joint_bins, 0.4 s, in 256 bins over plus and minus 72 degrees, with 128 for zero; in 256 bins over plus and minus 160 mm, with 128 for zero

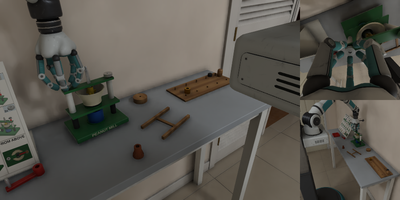R joints -33 55 72 0 53 -167, 613 364 1035, 0 0 -100, -94 -34 0, 36, tips 0 -26 147, 25 -8 147, 15 21 146, -15 21 147, -25 -8 147. Torso joints 863. Base. Camera -6 458 1288, 74 -46 -49, -55 -83 -4

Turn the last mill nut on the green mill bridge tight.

128 128 128 128 128 132 46 128 131 128 125 129 128 126 124 128 130 125 128 132 129 128 128 128 128 128
